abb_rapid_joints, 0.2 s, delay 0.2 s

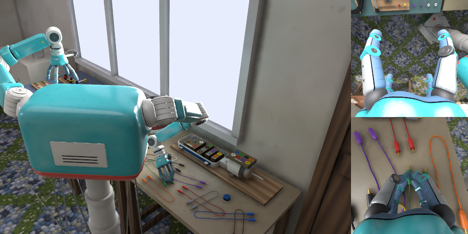R joints 55 39 -105 95 84 -86 -11, 205 -301 17, -55 -44 -71, -6 87 -49, 5, tips 0 -5 124, 7 0 125, 0 14 122, -14 0 122. L joints 84 66 -50 108 -73 109 -26, 406 260 469, 1 0 -100, 0 -100 0, 126, tips 0 73 123, 73 0 123, 0 -73 123, -73 0 123. Torso joints 563. Base. Camera -930 -368 1046, 86 4 -50, 5 -100 2
T_ROB_R: MoveAbsJ [55.0,38.7,-105.3,94.8,84.3,-86.1,-11.5], vmax, fine, tool0;
T_ROB_R: g_MoveTo 5.3;
T_ROB_R: Set_thumb [0.0,-5.0,124.0];
T_ROB_R: Set_index [7.1,0.0,124.8];
T_ROB_R: Set_middle [0.0,13.6,122.0];
T_ROB_R: Set_ring [-13.7,0.0,121.6];
T_ROB_L: MoveAbsJ [84.3,66.4,-50.3,108.4,-73.2,109.1,-25.7], vmax, fine, tool0;
T_ROB_L: g_MoveTo 126.1;
T_ROB_L: Set_thumb [0.0,72.7,123.1];
T_ROB_L: Set_index [72.8,0.0,123.1];
T_ROB_L: Set_middle [0.0,-72.8,123.1];
T_ROB_L: Set_ring [-72.8,0.0,123.1];
Set_torso [563.4];
Set_base [0.0,0.0,0.0];

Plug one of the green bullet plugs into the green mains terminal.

T_ROB_R: MoveAbsJ [54.5,38.8,-105.6,94.4,84.0,-85.7,-11.7], vmax, fine, tool0;
T_ROB_R: g_MoveTo 16.3;
T_ROB_R: Set_thumb [0.0,-15.7,122.6];
T_ROB_R: Set_index [15.4,0.0,122.5];
T_ROB_R: Set_middle [0.0,15.6,123.0];
T_ROB_R: Set_ring [-15.8,0.0,122.7];
T_ROB_L: MoveAbsJ [84.4,66.3,-50.4,108.3,-73.2,109.2,-25.6], vmax, fine, tool0;
